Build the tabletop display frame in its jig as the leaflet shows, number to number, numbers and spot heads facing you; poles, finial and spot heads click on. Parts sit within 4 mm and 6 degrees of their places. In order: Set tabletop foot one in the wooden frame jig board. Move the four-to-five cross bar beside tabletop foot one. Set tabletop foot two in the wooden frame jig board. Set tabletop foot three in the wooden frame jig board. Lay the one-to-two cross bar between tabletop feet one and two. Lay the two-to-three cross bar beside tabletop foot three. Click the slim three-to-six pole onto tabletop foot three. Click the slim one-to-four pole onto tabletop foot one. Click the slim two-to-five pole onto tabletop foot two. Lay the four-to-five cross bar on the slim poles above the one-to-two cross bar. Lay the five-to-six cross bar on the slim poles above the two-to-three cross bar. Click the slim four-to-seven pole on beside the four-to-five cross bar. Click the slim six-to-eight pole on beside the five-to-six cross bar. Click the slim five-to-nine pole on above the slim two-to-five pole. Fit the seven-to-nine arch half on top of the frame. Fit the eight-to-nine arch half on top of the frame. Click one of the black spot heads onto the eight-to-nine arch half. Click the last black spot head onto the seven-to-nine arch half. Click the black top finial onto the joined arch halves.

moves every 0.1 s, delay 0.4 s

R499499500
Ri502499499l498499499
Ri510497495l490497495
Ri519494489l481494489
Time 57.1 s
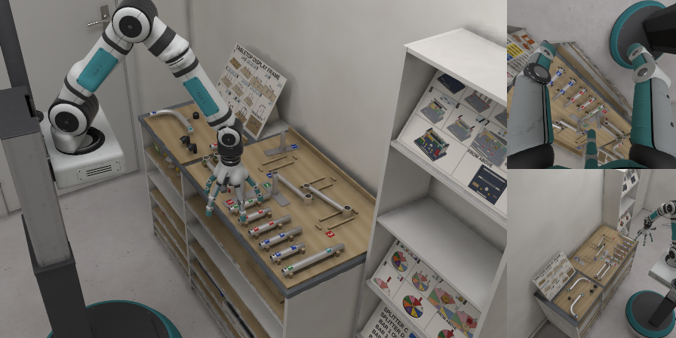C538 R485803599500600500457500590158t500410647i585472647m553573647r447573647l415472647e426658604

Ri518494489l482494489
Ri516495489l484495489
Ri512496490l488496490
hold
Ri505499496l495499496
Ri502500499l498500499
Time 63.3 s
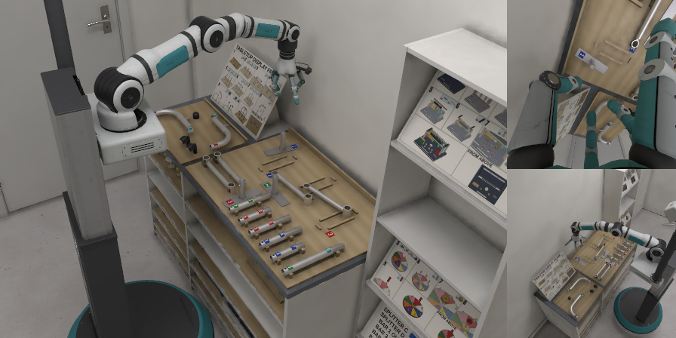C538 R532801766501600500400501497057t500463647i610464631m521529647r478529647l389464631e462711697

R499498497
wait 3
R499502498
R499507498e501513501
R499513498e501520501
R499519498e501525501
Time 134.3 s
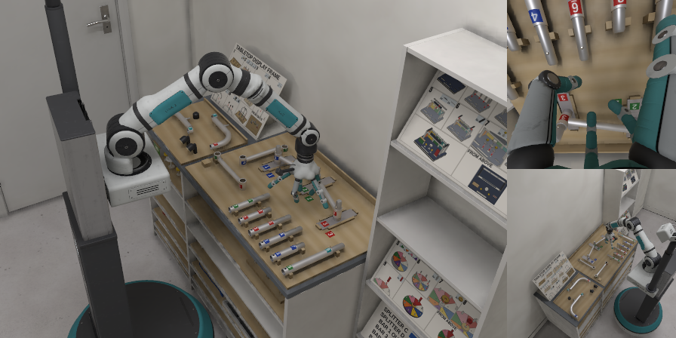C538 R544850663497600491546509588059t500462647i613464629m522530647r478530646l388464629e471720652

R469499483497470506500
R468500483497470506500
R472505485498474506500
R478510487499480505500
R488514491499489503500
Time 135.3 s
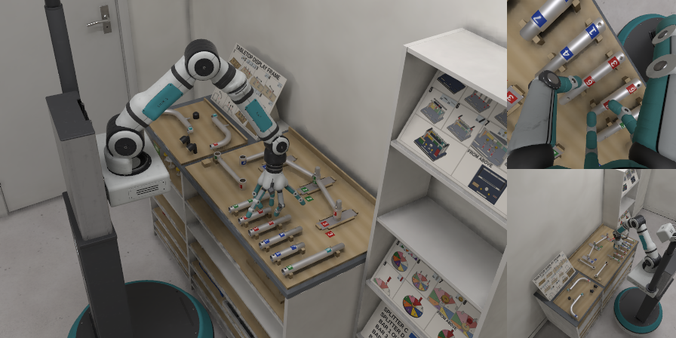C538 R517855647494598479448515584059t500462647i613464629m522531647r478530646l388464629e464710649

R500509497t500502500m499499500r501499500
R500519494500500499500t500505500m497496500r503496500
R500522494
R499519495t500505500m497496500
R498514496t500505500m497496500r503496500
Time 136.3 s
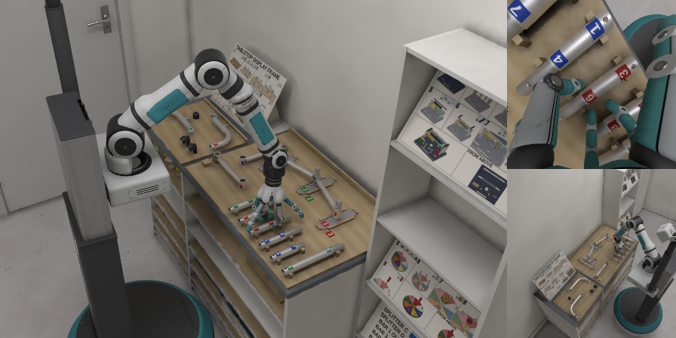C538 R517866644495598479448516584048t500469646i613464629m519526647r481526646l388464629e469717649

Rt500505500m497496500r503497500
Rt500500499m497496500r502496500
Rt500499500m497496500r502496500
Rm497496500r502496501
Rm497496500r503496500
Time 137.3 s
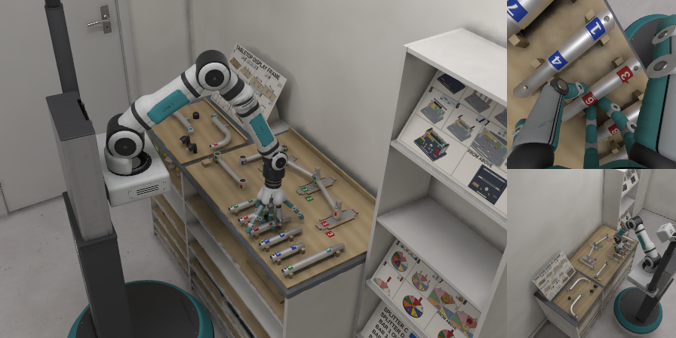C538 R517867644495598479448516584026t500475647i613464629m511515647r488516647l388464629e470718649

Rt500521488i496501504m488484488r510486489l501500502
Rt500532479i494502505m483476481r515478481l504501503
Rt500533477i494502505m483475479r515476480l506502505
R500499499i494502505m485475479l506502505
Ri494502505l506502505
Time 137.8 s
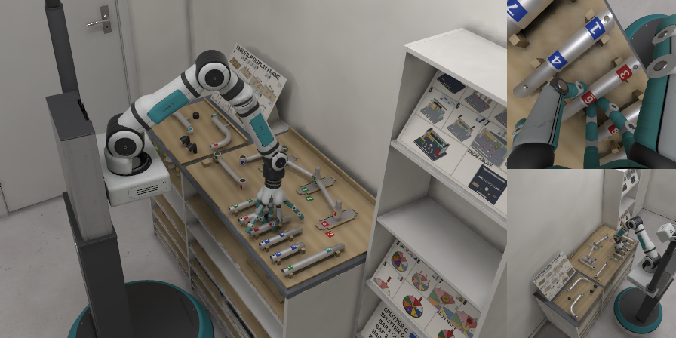C538 R517867644495598479448516584021t500475647i613464629m509513647r491513647l388464629e470718649

Ri494502504l506502505
Ri494502504m486475480l506502504
Ri494502504r513476480l506502504
R499497499i493502504m487474480l507502504
R499492499i493502504l507502504
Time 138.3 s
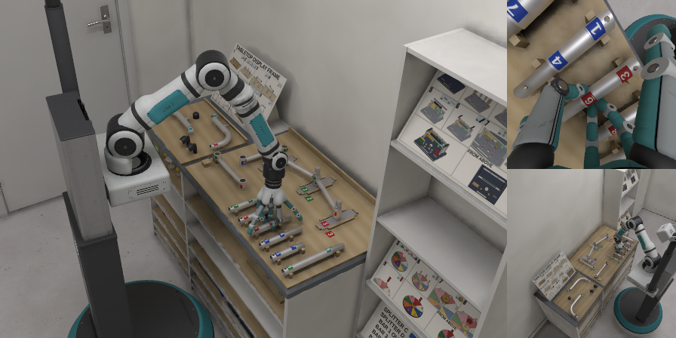C538 R517867644495598479448516584016t500478646i605466636m506511646r493512646l394466634e470718648

R499485500i494502503l507502504
R500479500i494502503l505502503
R505475500501500496500l505501503
R514473502503500490500
R522473504507500483500
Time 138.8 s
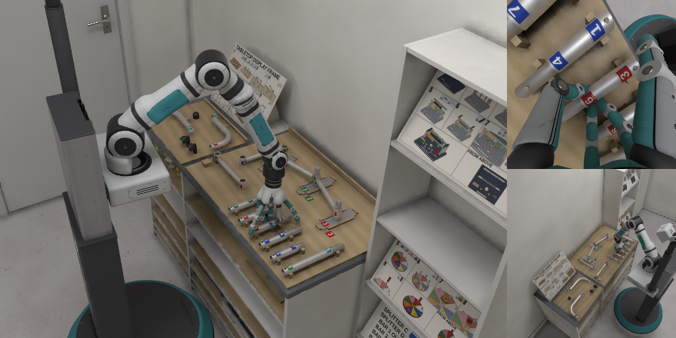C538 R517865644495598479448516584016t500478646i594469643m506511646r493512645l404469641e468715648

R530474505510499477500m488474480r512475481l502501501
R529478504510499478500
R521485503508500484500
R514490502507500488500
R513492502506500489500
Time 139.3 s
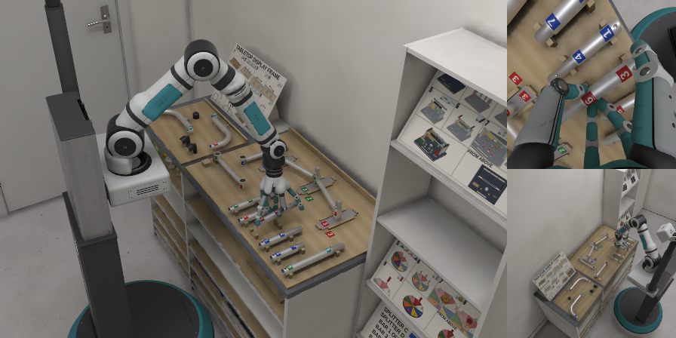C538 R523853645509598484450519585016t500478646i589471645m506511646r493512645l410470645e461707646

R513491500506500489500m489473480r511475481
R510492502506499491500
R507494502505499493500
R506495501503500494500
R506495499503501495500
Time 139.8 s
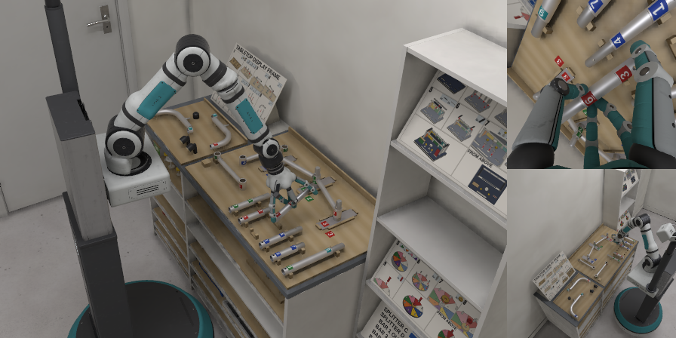C538 R536845648540592500456519588016t500478646i589471645m507511646r493511646l411471645e456702642

R506495499503500494500
R506495500503500494500
R506495501503500495500
R506496501503500495500m490473480r510475481
R505496501503500495500
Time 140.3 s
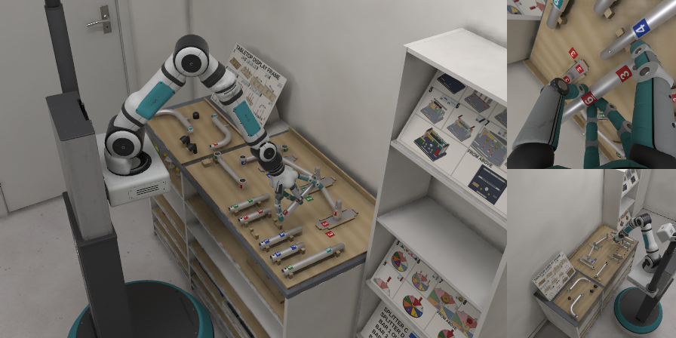C538 R541842649549587506458518589016t500478646i589471645m507511646r493511645l411471645e455702641

R505495500504500494500
R513490501508499489500
R524485503513499482500
R531482505516498477500
R534481505517497476500m491473480r509475481
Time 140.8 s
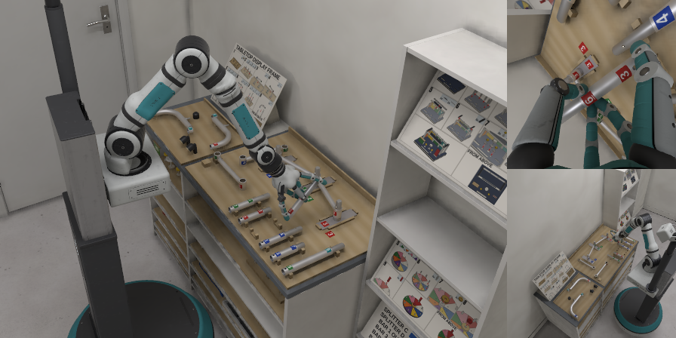C538 R544840650557581511459517590016t500478646i589471645m507511646r493511645l411471645e456702640

R535480505518496476500
R537480505518496476500
R535483505515496478500
R532488505511496482500t500532477m491473481r508475482
R522496504507497488500
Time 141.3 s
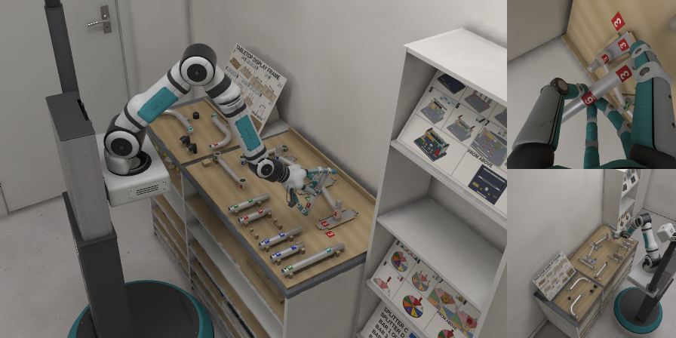C538 R558832653579555529460508591016t500478646i589471645m507511646r493511645l411471645e462708635

R511505502503499494500
R503507500
hold
Rm492472481
hold
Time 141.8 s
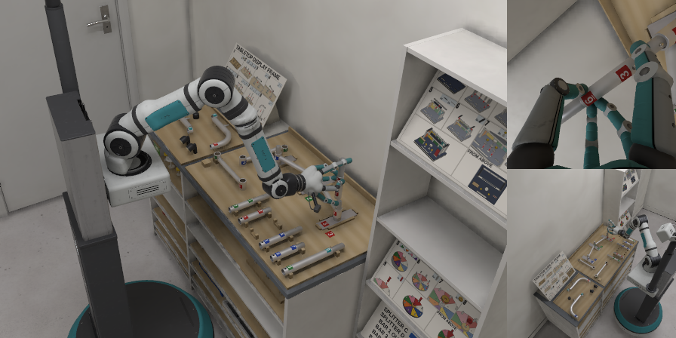C538 R576825656588517544455500589016t500478646i589471645m507511646r493511645l411471645e474723631

hold
Rr507475483
R499499501
hold
hold
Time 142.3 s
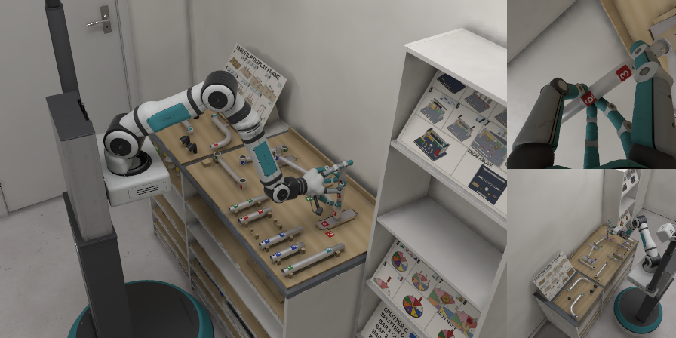C538 R577827656588515544455500589016t500477646i589471645m507511646r493511645l411471645e476726631

hold
R499500500499499501500m493472481r506475483
R498501501498499503500
R499503501
R499504501
R499505500
R499504500
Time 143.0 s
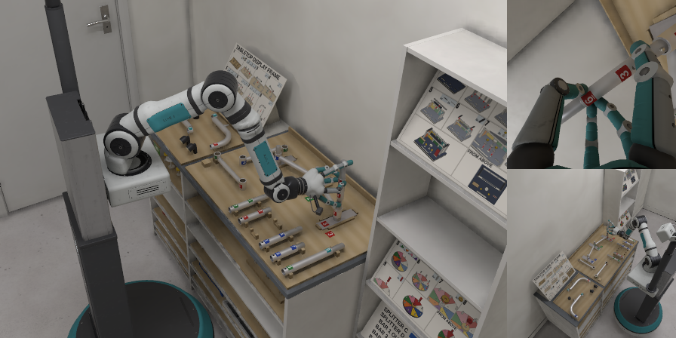C538 R577827656588516545455501589016t500477646i589471645m507510646r492511645l411471645e476726631

R499505500
R499505500
R499504500
R499504500t500533477m494472482r505475484
R499505500
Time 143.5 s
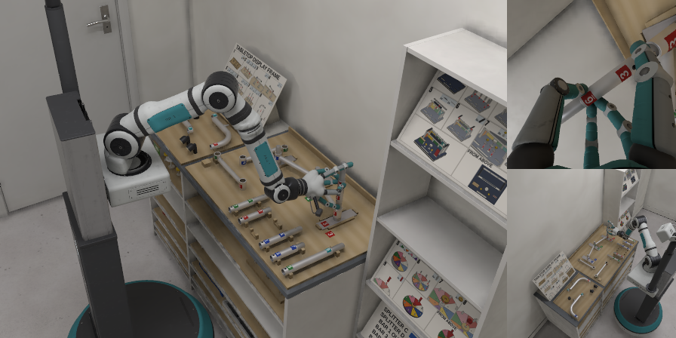C538 R577830657587519545454501589016t500477646i589471645m507510646r492511645l411471645e477727631

R499505499
R499504499
R499504500
R499505500
R499505500
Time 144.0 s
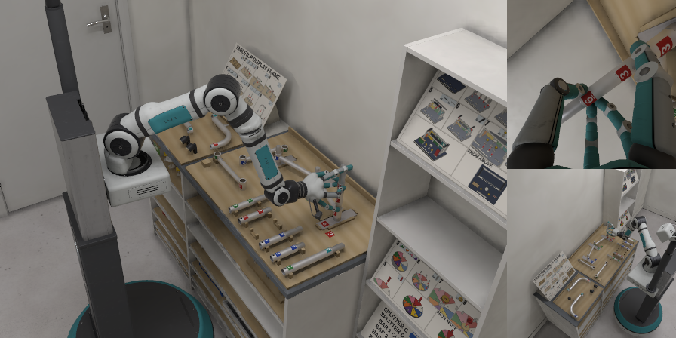C538 R577833657587519545454501589016t500477646i589471645m507510646r492511645l411471645e478729631

R499504500
R499504500
R499505500
R499506500500500501500m495472481r504475484
R498508500
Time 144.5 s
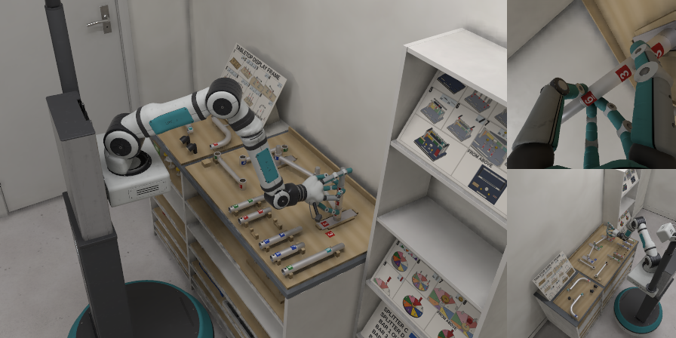C538 R577836657587519545454501589016t500477646i589471645m507510646r492511646l411471645e479732631

R500499500500500500500
R499499500500500501500t500533476m497472482
hold
hold
hold
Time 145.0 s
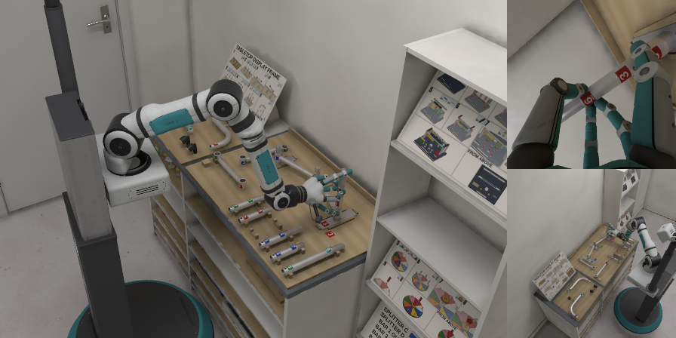C538 R577837657588518545454501589016t500477646i589471645m506510646r491511646l411471645e480733631

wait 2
R498503500500500501500
R497506500
R497509500m498472482
R498511500
R498511500501501502500
Rt500533478m484477480r518478480
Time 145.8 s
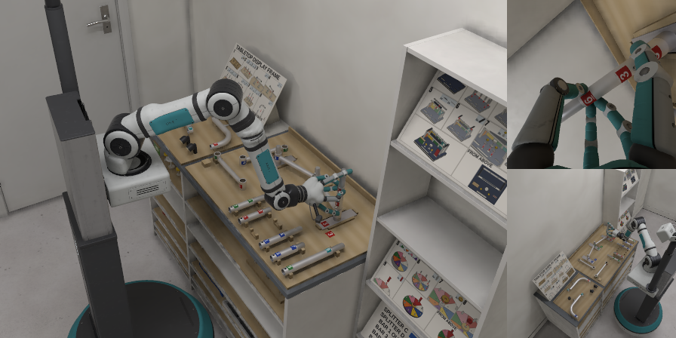C538 R577837657588519545454501589016t500477646i589471645m507510646r491510646l411471645e480733631

R498506500500500503500
R498502500
R497501500
hold
R498502500t500532478m485476479r515477480
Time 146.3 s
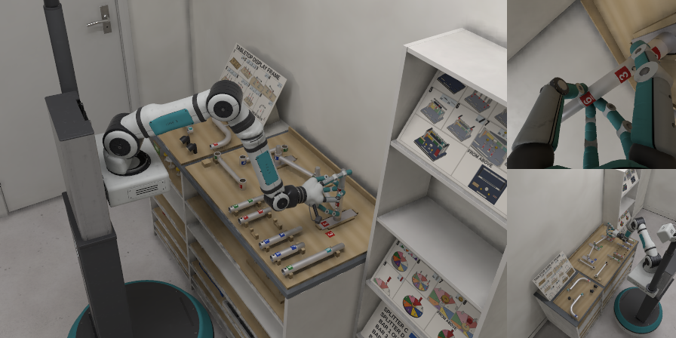C538 R577838657588518544455501589016t500477646i589471645m504510645r491511646l411471645e480733631

hold
Rt500525485m488481485r512482486
R498501500t500509496m496493496r504493496
R498500500t500499500m500501500r500501500
hold
Rm500501500r500501500
R497499499t500500499m501500499r500500499
R494498497t500498499m502502499r499502499
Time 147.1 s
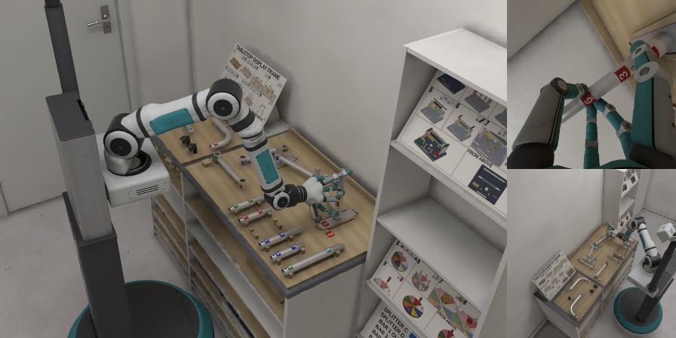C538 R577837657588519544455501589017t500477646i589471645m505511646r492512646l411471645e480732631

R488497494t500493500i508497496m506506500r495507500l492497496
R482495492499500500500t500489501i513496492m510512501r492511501l487496492
R475496489496502504500t500488501i513496492m512514501r490513501l484495490
R471498487493503510500t500489500i513496491m512513501r491512501l487496491
R471500486488504516500t500494500i510497493l490497493
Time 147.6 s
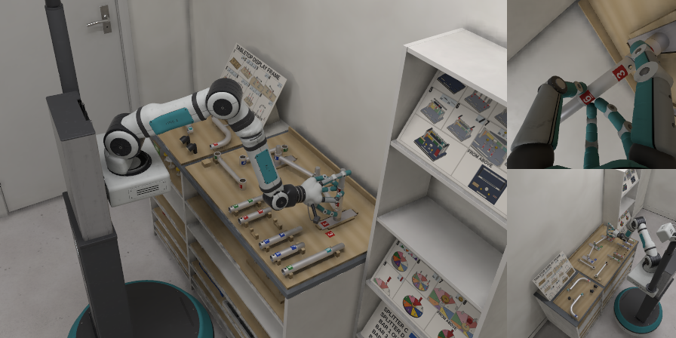C538 R575837656587520544455500589022t500474646i589471645m507513645r491514645l411471645e479732631

R471503487483504520500i508497494r496505500l492497494
R473505489481503522500t500501500i506498495l494498495
R475506490481503522500t500502500
R476506489482502523500t500503500
R477506490482502523500t500503500i502499498
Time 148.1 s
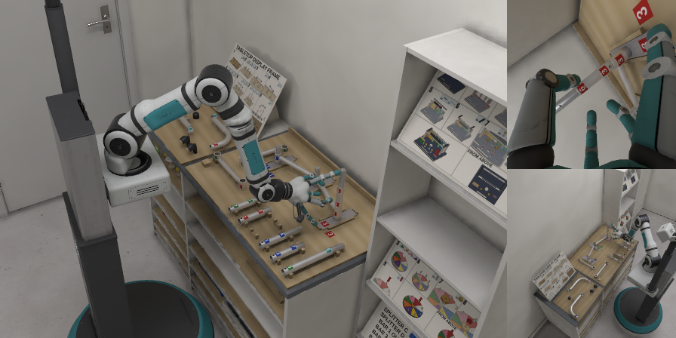C538 R561837649584540536459506591059t500459647i607465634m521529647r479529647l392465633e472720630

R480506491484501521500
R482506493487501520500t500501500
R484506491487502519500
R481507491487501522500
R478509490487501525500
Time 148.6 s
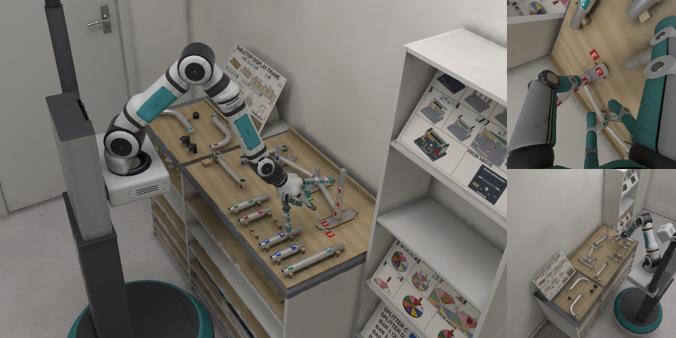C538 R547843642558580510457520588059t500462647i613463629m522530647r478531647l387463629e459704636

R475511490489502527500
R476512488490502526500
R479514489492502523500
R483515490494502518500
R490515493497502510500
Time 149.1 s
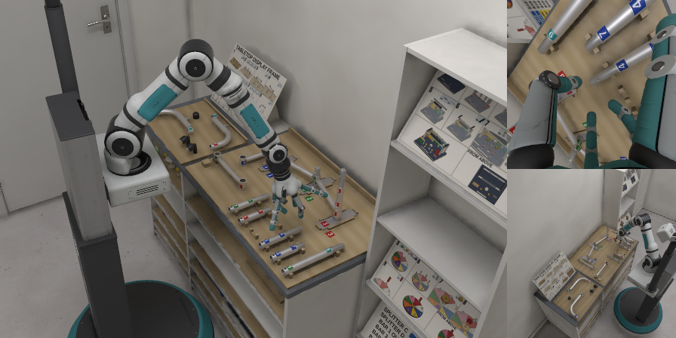C538 R536847637526596490451522584059t500462647i613463629m522530647r478531647l387463629e459705639

R495512496499501504500
R497506498
hold
hold
R500510497499500499500t500501500m499499500
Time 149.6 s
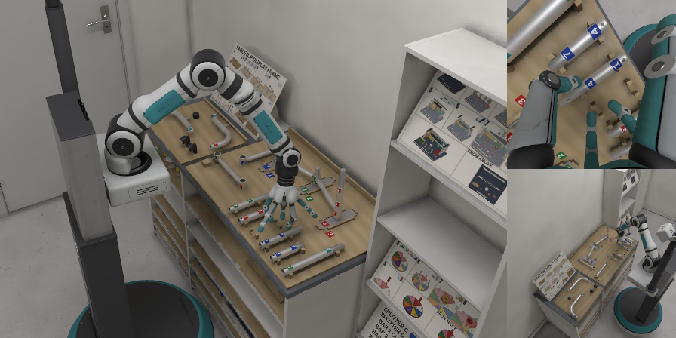C538 R527856631494598479448515584059t500462647i613463629m522530647r478531647l387463629e468714641

R500520495t500504500m497496500r502497500
R500522495t500505500r503496500
R499519495t500505500m497496500
R498514496500500499500t500505500m497496500r503496500
R499508497t500505500m497496500r503496500
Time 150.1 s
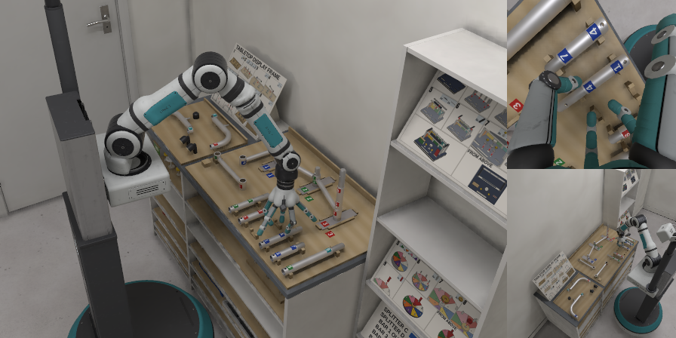C538 R527860630495597478448516584057t500464647i613463629m521529647r478530647l387463629e470717640

R499503499t500505500m497496500r503496500
Rt500505500m497495500r503496500
R499500500t500505500m497495500r503496500
Rt500505500m496495500r503496500
Rt500505500m496495500r503496500
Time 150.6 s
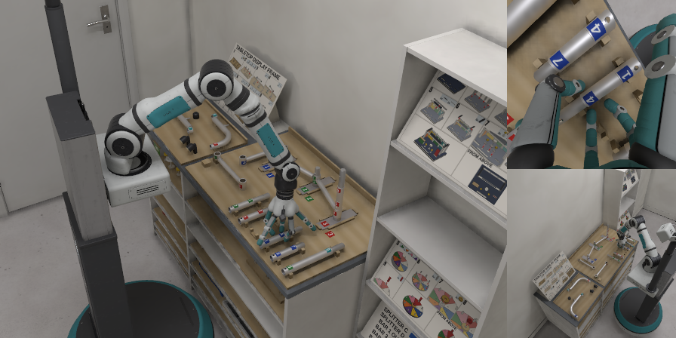C538 R527867629495597478448516584043t500471647i613463629m518524647r482524646l387463629e473721640

Rt500503500m496495500r503496500
Rt500500499m496495500r503496500
Rt500499499m496495499r503496500
Rm499499499r503496500
Rr503496500
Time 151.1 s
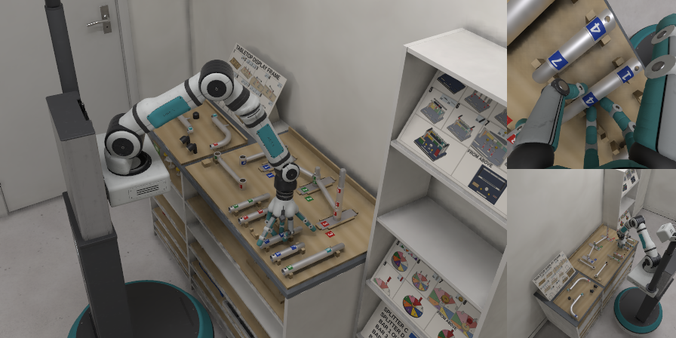C538 R527867629495597478448516584028t500477647i613463629m512517647r486518647l387463629e473721640

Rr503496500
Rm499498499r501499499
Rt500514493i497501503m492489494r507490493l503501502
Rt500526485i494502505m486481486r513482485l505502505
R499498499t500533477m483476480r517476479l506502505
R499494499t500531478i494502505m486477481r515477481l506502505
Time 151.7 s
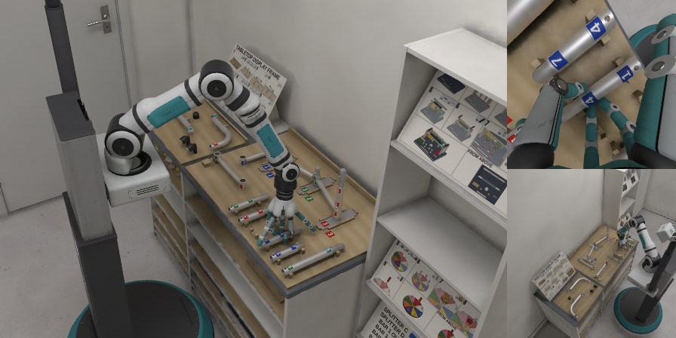C538 R527867629495597478448516584024t500475647i613463629m510515647r490514647l387463629e473721640

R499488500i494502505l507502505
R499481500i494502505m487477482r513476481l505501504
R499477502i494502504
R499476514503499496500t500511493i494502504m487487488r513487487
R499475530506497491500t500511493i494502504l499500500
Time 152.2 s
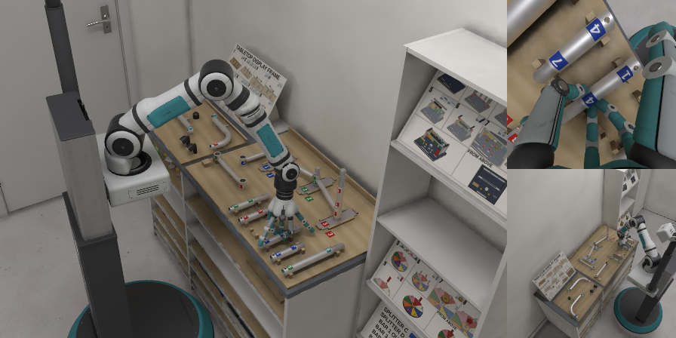C538 R527867629495597478448516584017t500479645i607465634m506512645r493513645l394466636e473721640

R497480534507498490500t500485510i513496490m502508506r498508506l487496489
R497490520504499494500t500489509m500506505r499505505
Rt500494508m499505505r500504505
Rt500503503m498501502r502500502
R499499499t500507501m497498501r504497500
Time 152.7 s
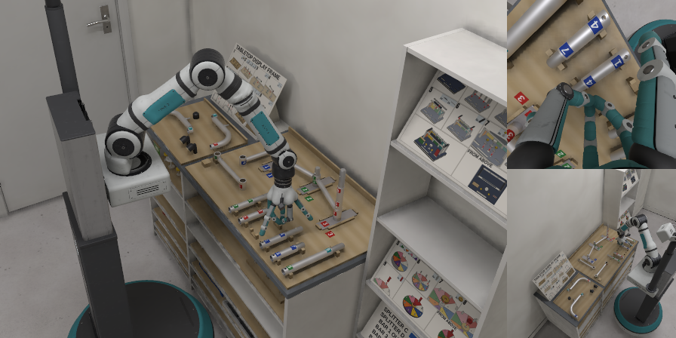C538 R527854637504599483447516583000t500494638i598468641m506502641r494503641l400467640e463709643

Rt500507500m496495502r505495501
R499498499t500499500m499500501r502499501
R500497495500500502500t500494499m503506498r497506498
R501494489501500504500t500489500m505510497r495510498
R501490483502501507500t500488500m509515500r491515500
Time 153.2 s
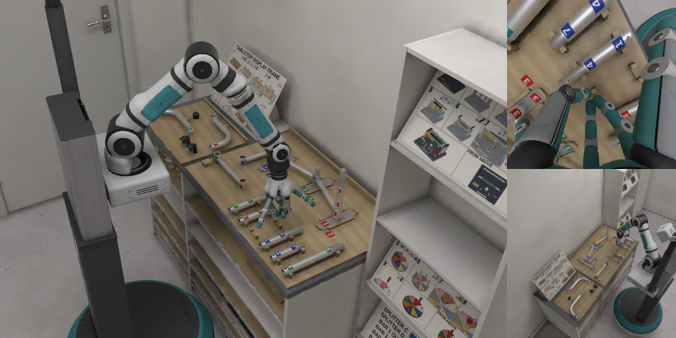C538 R526853640507599486447516584005t500488647i612463630m506507647r493508648l388463629e462708643

R501487480503501510500t500488500m508512500r492511499
R501486480504501511500t500488500m508511500r493510499
R501487482504501510500t500489500m507509499r494509499
R500490486502500506500t500489500m507510500r493510500
R500494491501500503500t500492500
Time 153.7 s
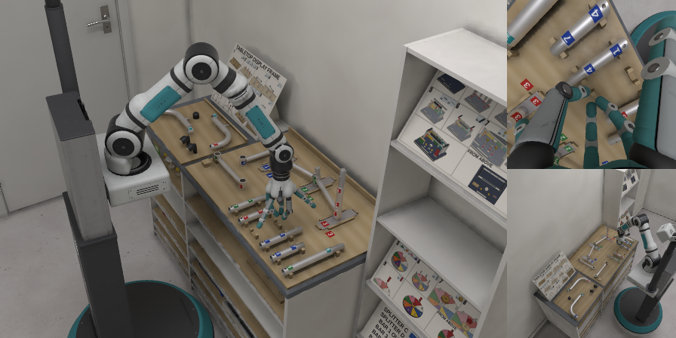C538 R527850636502599487447512584020t500481647i612463630m510514647r489515647l387463629e463708640

R499497496
R499499498500500501500
hold
hold
hold
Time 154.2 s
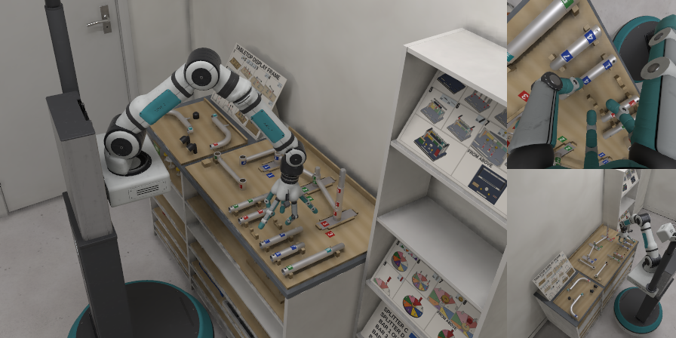C538 R527845628487599492447500585056t500464646i612463630m521529647r479529647l387463629e464710635

R499500500
R499505500e500506500
R499513500e500515500
R499520500e500521500
R499521500e500522500
R499518500e500520500
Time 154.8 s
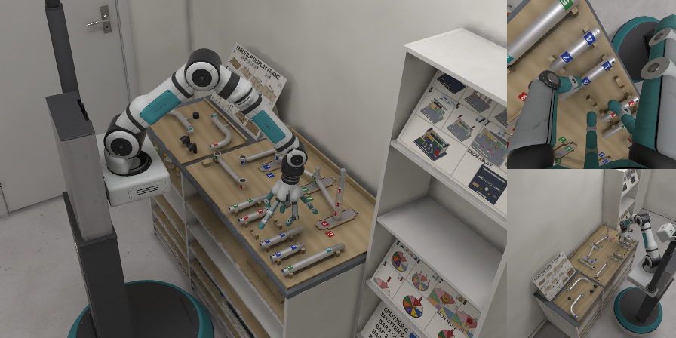C538 R527846628487599492447500585058t500463646i612463630m522530647r478530647l387463629e464711635

R499511500e500513500
hold
hold
hold
hold
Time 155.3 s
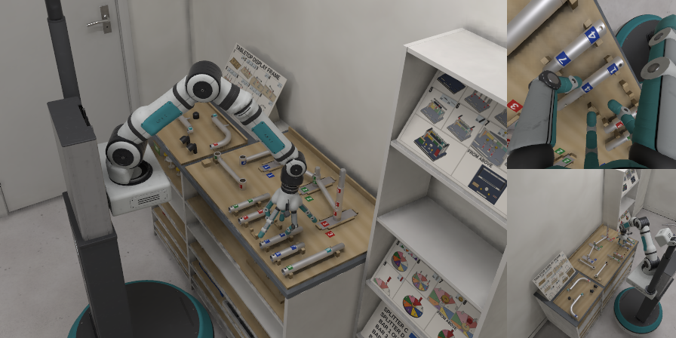C538 R527856628486599492447500585058t500463646i612463630m522530647r478530647l387463629e464720635

hold
R498510498t500503500m498497500r502497500
R497520497t500505500m497496500r503496500
R497522497m497496500r503496500
R497518498t500505500m497496500r503496500
R497513499t500505500m497496500r503496500
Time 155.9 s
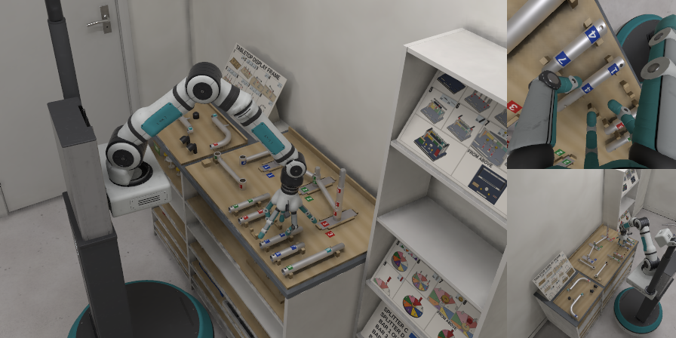C538 R527856628486599492447500585058t500463646i612463630m522530647r478530647l387463629e464721635

R498509500m497496500r503496500
R499504500t500505500m497495500r503496500
Rt500505500m497495500r503496500
Rm496495500r503496500
Rt500505500m496495500r503496500
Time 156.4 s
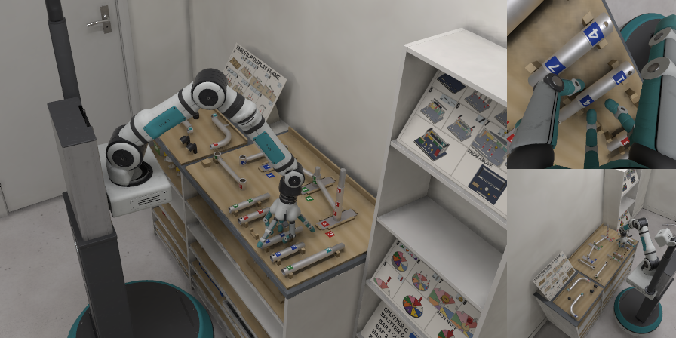C538 R526866627486599492447500585046t500469646i612463630m518525647r482525647l387463629e469726634

Rt500505500m496495500r503496500
Rt500505500m496495500r503496500
Rt500503500m496495499r503495500
Rt500499500m499499499r503495500
Rt500507497m496493496r503495497
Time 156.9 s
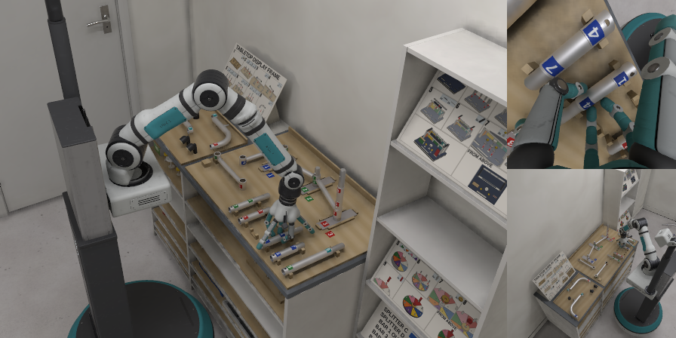C538 R526867627486599492447500585030t500477647i612463630m513518647r486519647l387463629e469726634

Rt500520488i498501502m489485489r509487490l504502504
Rt500532479i495502505m484477483r515480483l506502505
Rt500534475i493502506m483475480r516477481l506502505
Ri493502506m485475480r514477482l506502505
Ri494502505m486474480l506502505
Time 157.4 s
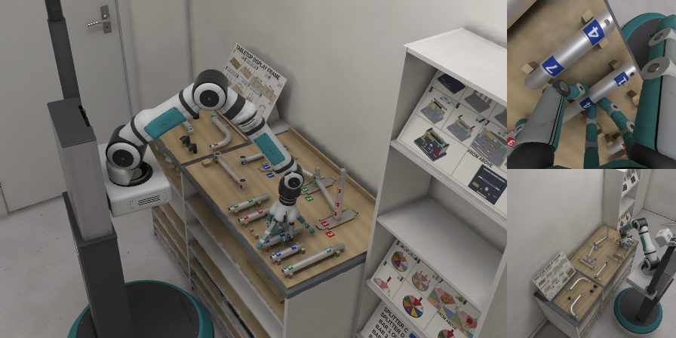C538 R526867627486599492447500585024t500478647i612463630m511515647r489515647l387463629e469726634

Rt500531477i494502505l506502505
R499494500r512476483l506502504
R499488500m487473481l506502504
R499481499
R499477502501500499500i499500501m488473481l505502503
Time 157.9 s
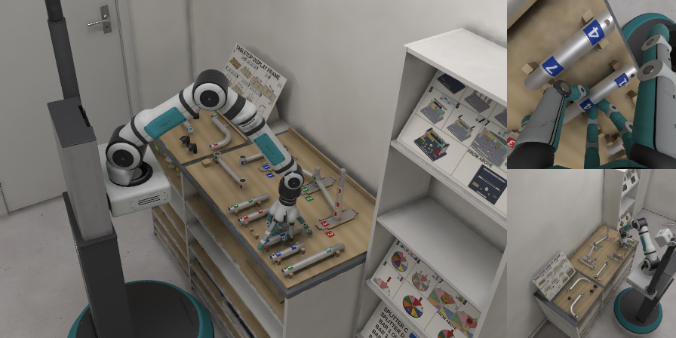C538 R526867627486599492447500585019t500481646i605466636m508515646r492515645l395466636e469726634

R499475515501498495500
R498475531501496490500r511476482l504501502
R497477547502494484500l503501502
R497479557504493479500
R497480561506494476500m489472480r510475482l503501501
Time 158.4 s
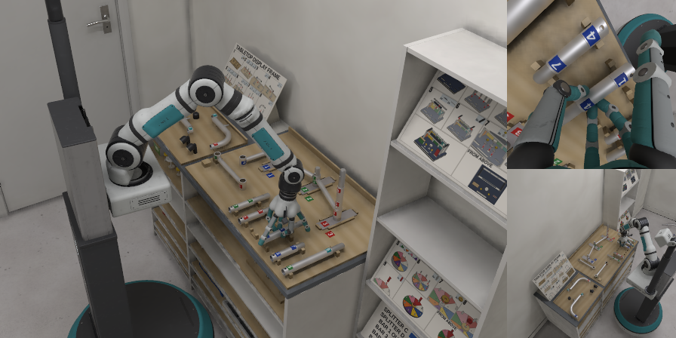C538 R526860627487599492447500585019t500481646i601467639m508515646r492515645l403468641e466722634

R497481559508495476500l501500500
R497486545508496481500
R498491530507497487500m490472480l502501501
R499493522506498490500
R499494521506499491500
